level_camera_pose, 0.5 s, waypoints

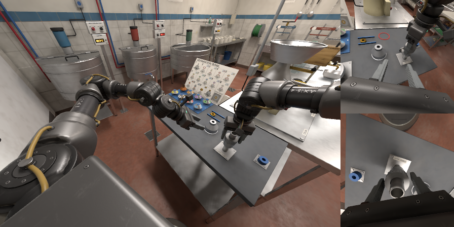R 305 464 351, 0 100 0, -94 0 34, 69. L 143 392 387, 81 57 12, 15 -1 -99, 49. Base. Camera 571, 0 65 76, 100 0 0
R576616338500600500406500534069 L536598347581557512515499401049 B500500500

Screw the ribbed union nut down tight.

R576616338500600500430500429069
